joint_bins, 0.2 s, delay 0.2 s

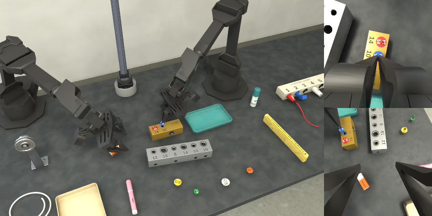R joints 43 28 75 27 57 124, 413 -29 928, 0 53 -85, 100 -1 -1, 66. L joints 52 5 118 12 38 150, 286 134 868, 10 -34 -94, -96 -29 1, 1. Camera 1034 -1 1693, -70 12 -71, 17 98 -1

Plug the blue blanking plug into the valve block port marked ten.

128 128 128 128 128 128 254 128 129 129 127 126 128 0
